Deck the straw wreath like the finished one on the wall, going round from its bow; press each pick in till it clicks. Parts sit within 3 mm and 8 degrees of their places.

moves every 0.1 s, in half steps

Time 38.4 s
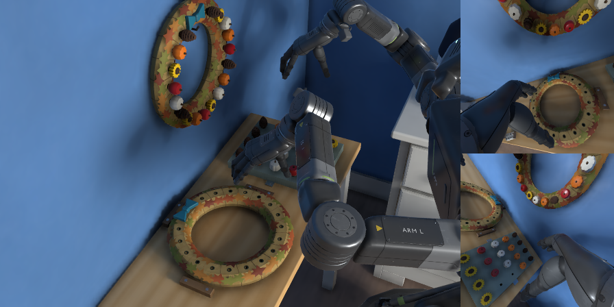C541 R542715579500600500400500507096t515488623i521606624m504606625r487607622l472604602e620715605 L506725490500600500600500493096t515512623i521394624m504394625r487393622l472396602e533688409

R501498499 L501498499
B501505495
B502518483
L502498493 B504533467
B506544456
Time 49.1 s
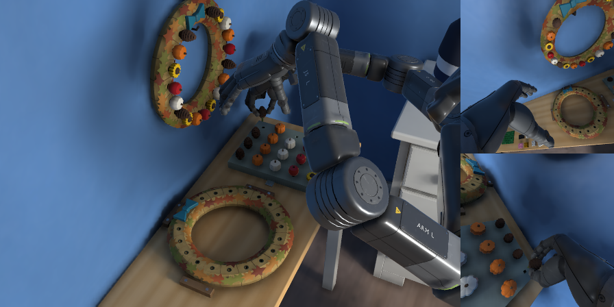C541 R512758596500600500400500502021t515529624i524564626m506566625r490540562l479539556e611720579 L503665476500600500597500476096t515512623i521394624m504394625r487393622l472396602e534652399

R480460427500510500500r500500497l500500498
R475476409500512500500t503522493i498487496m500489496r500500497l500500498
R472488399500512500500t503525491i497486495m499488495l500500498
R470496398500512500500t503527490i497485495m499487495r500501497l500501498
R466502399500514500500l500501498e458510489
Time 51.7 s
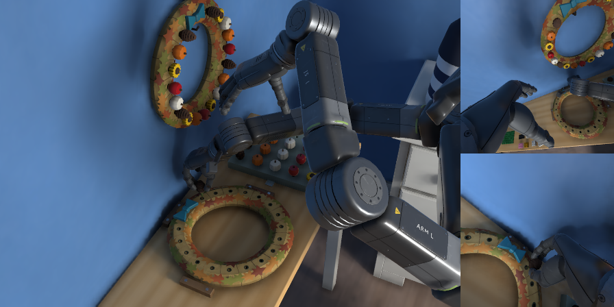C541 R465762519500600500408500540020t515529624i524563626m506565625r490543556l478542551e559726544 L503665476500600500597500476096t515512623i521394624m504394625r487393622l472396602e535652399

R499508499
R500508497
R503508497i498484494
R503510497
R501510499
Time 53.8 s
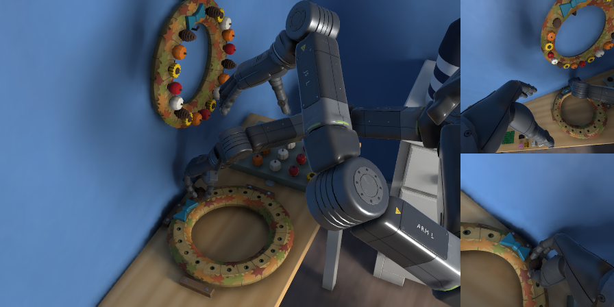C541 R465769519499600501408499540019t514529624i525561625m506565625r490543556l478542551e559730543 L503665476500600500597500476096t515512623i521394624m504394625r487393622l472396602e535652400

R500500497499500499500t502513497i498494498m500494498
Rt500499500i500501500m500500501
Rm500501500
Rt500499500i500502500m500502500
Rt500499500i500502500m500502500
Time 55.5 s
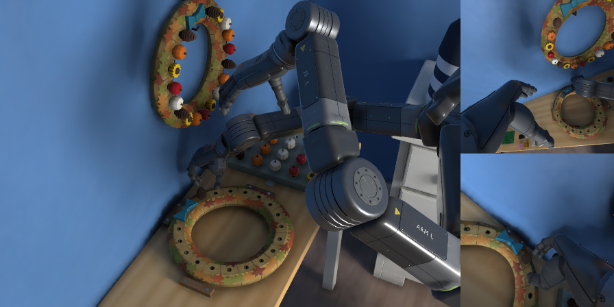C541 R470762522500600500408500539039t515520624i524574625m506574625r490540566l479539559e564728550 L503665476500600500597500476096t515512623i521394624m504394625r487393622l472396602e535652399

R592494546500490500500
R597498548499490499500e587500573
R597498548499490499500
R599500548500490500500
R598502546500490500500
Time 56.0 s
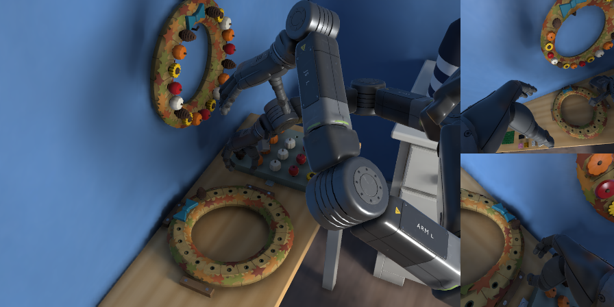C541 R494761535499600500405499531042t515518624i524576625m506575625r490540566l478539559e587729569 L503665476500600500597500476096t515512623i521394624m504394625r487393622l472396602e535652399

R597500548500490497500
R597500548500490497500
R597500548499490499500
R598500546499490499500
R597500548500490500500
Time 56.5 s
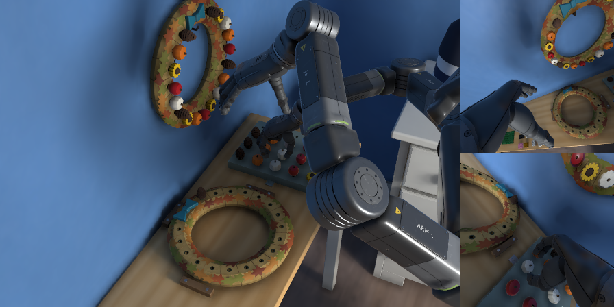C541 R522762550500600500402500521042t515518624i524576625m506575625r490540566l478539559e617721580 L503665476500600500597500476096t515512623i521394624m504394625r487393622l472396602e534652399

R595500546500490500500
R595500546500490500500
R597500548500490500500
R597500548499490499500
R597502548499490499500e590412465
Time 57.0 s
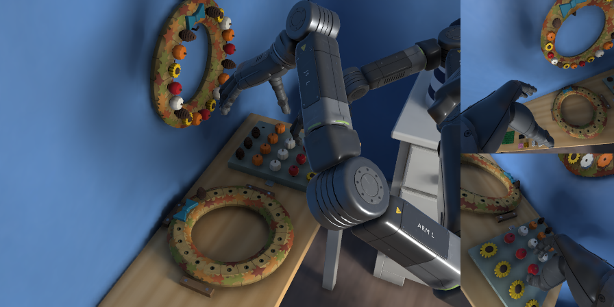C541 R547763563499600500401500512042t515518624i524576625m506575625r490540566l478539559e646698579 L503665476500600500597500476096t515512623i521394624m504394625r487393622l472396602e534652399

R588506544500492500500
R576508537500494500500
R552514526
R528516513
R511514503
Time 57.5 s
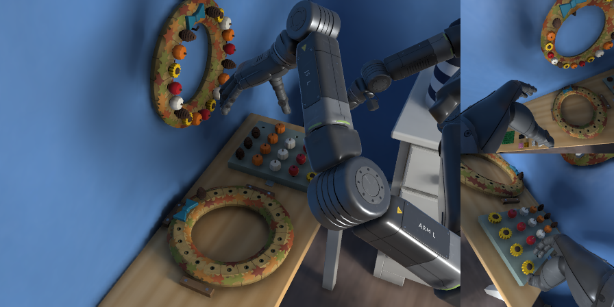C541 R564766572499600500400499508042t515518624i524576625m506575625r490540566l478539559e659685572 L503665476500600500597500476096t515512623i521394624m504394625r487393622l472396602e534652399

R503506500501498499500
R500500497
R500498497500500500500
hold
hold
R500500497
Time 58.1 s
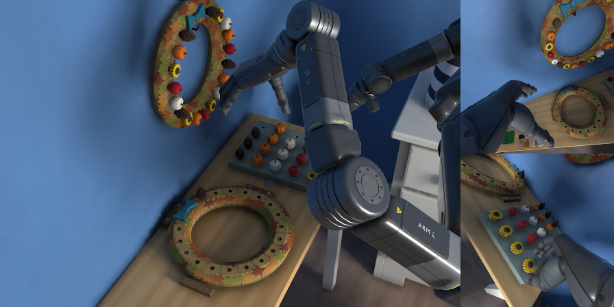C541 R564767573500600500400500507042t515518624i524576625m506575625r490540566l478539559e659685572 L503665476500600500597500476096t515512623i521394624m504394625r487393622l472396602e534652399

R499506496
R497514494
R499522496t500501500
R499522496t500506500i500496500m500495500
R500516497
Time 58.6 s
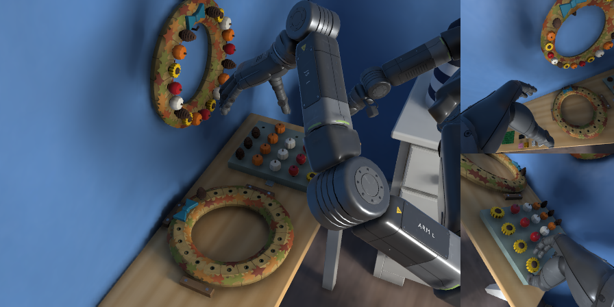C541 R564771572500600500400500507042t515519624i524576625m506575625r490540566l478539559e657687573 L503665476500600500597500476096t515512623i521394624m504394625r487393622l472396602e534652399

R500508497t500505500m500495500
Rt500504500i500496500m500495500
Rt500504500m500495500
Rt500499500i500496501m500499500
R501490499i500496501m500501500
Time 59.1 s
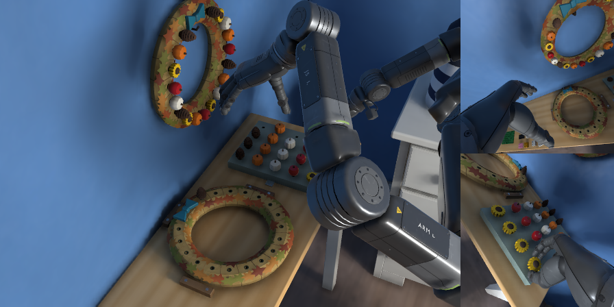C541 R564773572500600500400500507030t515524625i524569625m506569626r490540566l478539559e656687573 L503665476500600500597500476096t515512623i521394624m504394625r487393622l472396602e534652399

R501478499i500496500
R497458497i500493500
R491440492500504500500t500502499i500498499m500498499
R471436483500508500500t501512498i499495499m500494498r500500499l501501499
R449446470500510500500t502516497i499495498m500493498r500500497l501501497
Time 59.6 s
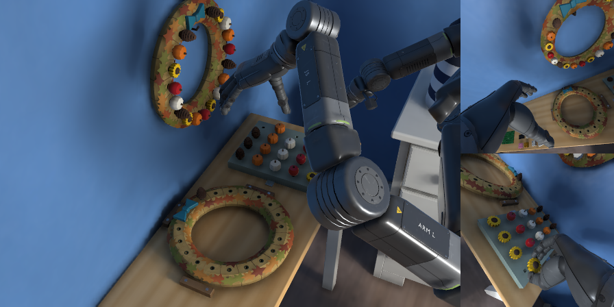C541 R561762571500600500400500510028t515523624i524565626m506568625r490540565l479539559e658685572 L503665476500600500597500476096t515512623i521394624m504394625r487393622l472396602e534652399

R427462461500512500500i499493498
R413476454500514500500t502516496i498491497m499493498r500500497
R405486451500516500500t502518495i498490497m499491497r500500497l500500498
R402494448500516500500t502519495i498490497l500500498
R402498448501516501500r500500497l500500498
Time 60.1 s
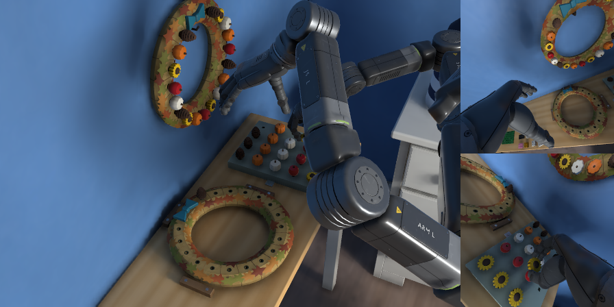C541 R539756559500600499403500523026t515525624i524565625m506567625r490540561l479540555e636707581 L503665476500600500597500476096t515512623i521394624m504394625r487393622l472396602e534652399

R405498448503516500500t502521494i499489497m500491497r500501497l500501498e371590500
R404496447501516499500l500501498
R404496447500516500500t502519495r500501498l500501498
R405498448501516501500i498490497r500501498l500501498
R407498447501516501500t502522493i498489496m500490496
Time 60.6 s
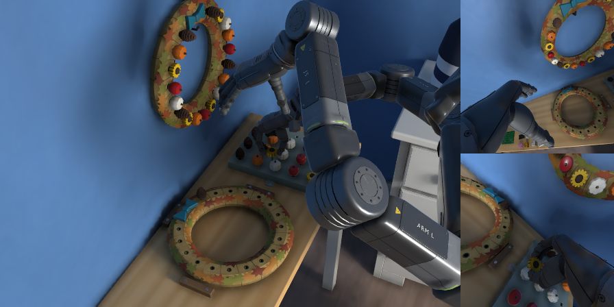C541 R513756545500600500407500537026t515525624i524565625m506567625r490541557l478541552e602726576 L503665476500600500597500476096t515512623i521394624m504394625r487393622l472396602e534652399

R405498445501516501500t502519495i498490497m500492497
R405498448500514500500t502522493i498489496m500490496r499501499
R405498448500514500500t502525492i498487496m499489496
R406500450501516501500t503527490i498486495m499488495r500502499
R413508451501514501500t503527491e416494433
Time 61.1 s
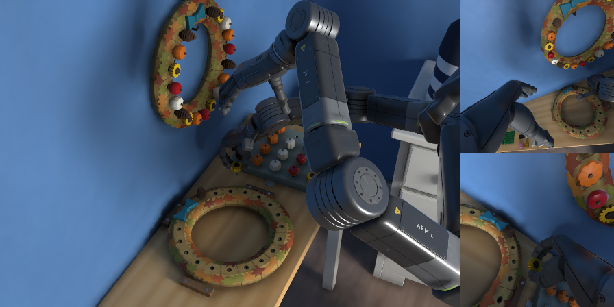C541 R488757531501600499413501550025t515526624i524565625m506567625r490542556l478542551e574730559 L503665476500600500597500476096t515512623i521394624m504394625r487393622l472396602e535652399

R423516456501514501500
R444520470501510501500
R468524483
R489518494
Rt502519494i498491497m500492497
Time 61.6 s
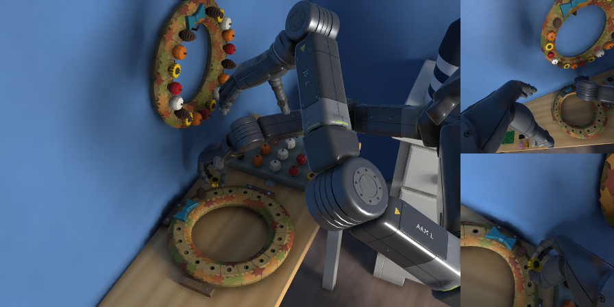C541 R475762524501600500417501556025t515526624i524564625m506567625r490543556l478542551e563730548 L503665476500600500597500476096t515512623i521394624m504394625r487393622l472396602e535652399

hold
Rt502519495
hold
hold
hold
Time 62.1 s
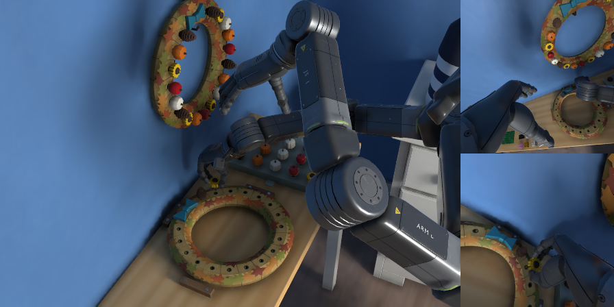C541 R475762524500600500417500556026t515525624i524565625m506567625r490543556l478542551e563731548 L503665476500600500597500476096t515512623i521394624m504394625r487393622l472396602e535652399

R503498500
hold
hold
hold
R500498497498500504500
R499498496498502510500
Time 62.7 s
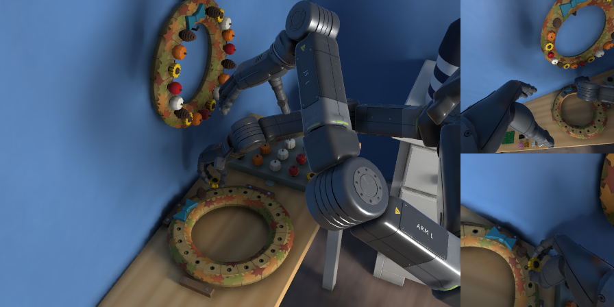C541 R475762524498600499417499556026t515525624i524565625m506567625r490543556l478542551e564731549 L503665476500600500597500476096t515512623i521394624m504394625r487393622l472396602e535652399

R502498496498502510500
R502500496
R500504497
R500508497
R503508497
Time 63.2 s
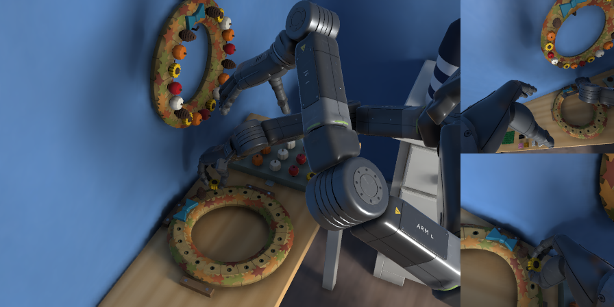C541 R474764524495600498417497556026t515525624i524565625m506567625r490543556l478542551e565733549 L503665476500600500597500476096t515512623i521394624m504394625r487393622l472396602e535652399

R503508497
R501510499
R501510499
R501510499
R500510497
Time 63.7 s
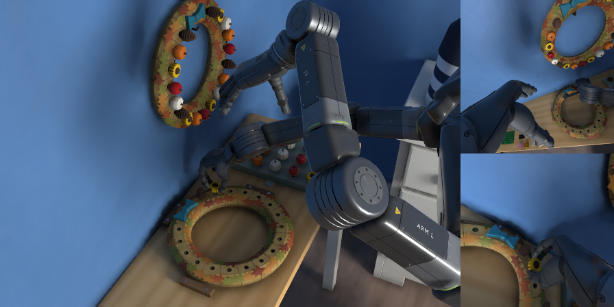C541 R475767524495600498417497556026t515525624i524565625m506567625r490543556l478542551e566734549 L503665476500600500597500476096t515512623i521394624m504394625r487393622l472396602e535652399

R500508497
R500508497
R501508499
R503510497
R503512497
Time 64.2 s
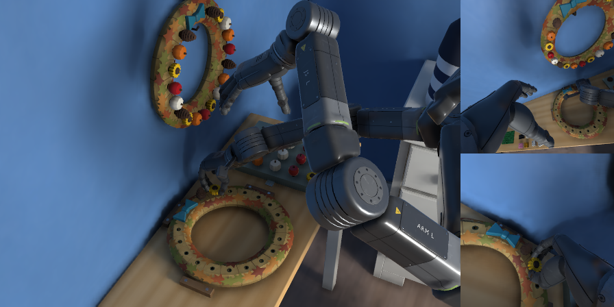C541 R474769524494600499417496556026t515525624i524565625m506567624r490543556l478542551e566735549 L503665476500600500597500476096t515512623i521394624m504394625r487393622l472396602e535652399

R501514499t502522493i498489497m500490496
R503518500t502525492i498488497m499489496
R504522499t503527491i498486496m499487496
R500498500500500500500
R501498499m500488496
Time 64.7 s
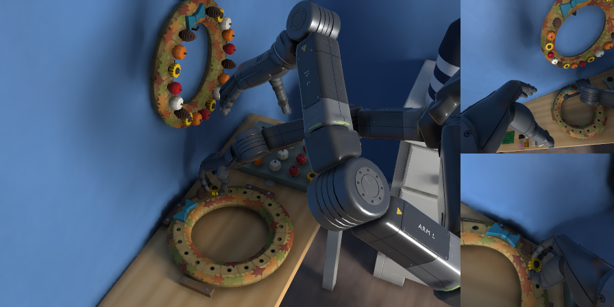C541 R474769524494600498417496556025t514526624i524565625m506568625r490543556l478542551e566736548 L503665476500600500597500476096t515512623i521394624m504394625r487393622l472396602e534652399

hold
hold
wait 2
R503500500t502519494i498490497m500491497
R504500499t501506499i500497499m500497499
Rt500499500i500501500m500501500
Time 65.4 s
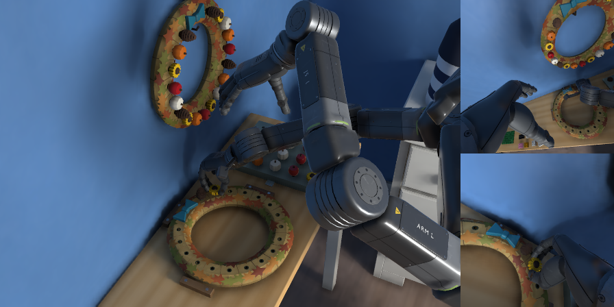C541 R474769524494600498417496556026t515526624i524565626m506568625r490543556l478542551e566736549 L503665476500600500597500476096t515512623i521394624m504394625r487393622l472396602e535652399

Rt500499500i500501500m500501500
Rt500498500i500501500m500501500
Rt500498500i500502500m500502500
Rt500497500i500502500m500502500
Rt500498500i500502500m500502500
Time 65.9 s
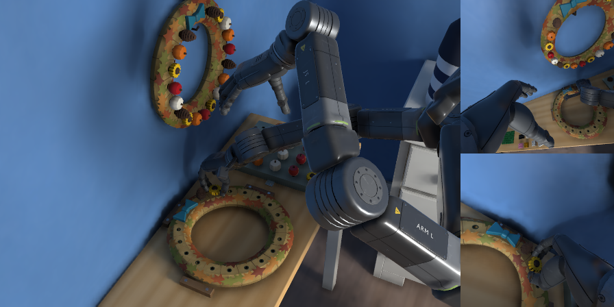C541 R474770524494600498417496556033t515522624i524569626m506571625r490543556l478542551e567736549 L503665476500600500597500476096t515512623i521394624m504394625r487393622l472396602e535652399

R501494499t500497500i500503500m500503500
R501484499t500496500i500506500m500504500r500499502l500499504
R503472500r500498506l500499503
R508466506500502500500r500498504l501498506
R518468514499506499500r500498506
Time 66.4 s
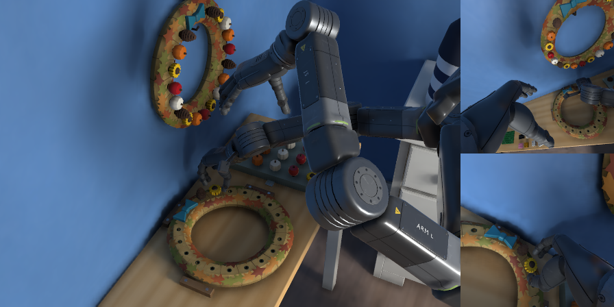C541 R476765525494600498418496557042t514518624i524575626m506575625r490541560l478540556e566734549 L503665476500600500597500476096t515512623i521394624m504394625r487393622l472396602e535652399

R539474532500514497500r500499505l500500503
R561482547500520497500r500499505l500500502
R575490559500524497500r500500502l500500502
R580494565500528497500r500500501e556498547
R581498567500530497500e558496547
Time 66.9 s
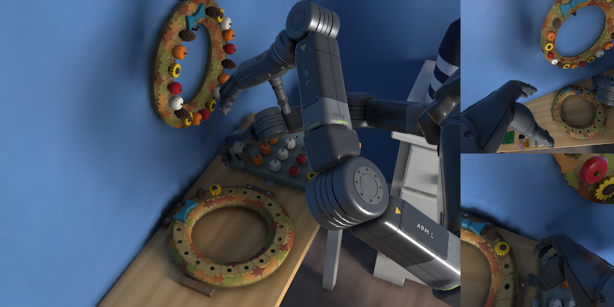C541 R492762540496600499431498573042t514518624i524575626m506575625r490540566l478539559e576734559 L503665476500600500597500476096t515512623i521394624m504394625r487393622l472396602e535652399

R583500565500528497500
R583500565500528497500
R580498565500528497500
R581498567500530497500
R580500565500528497500
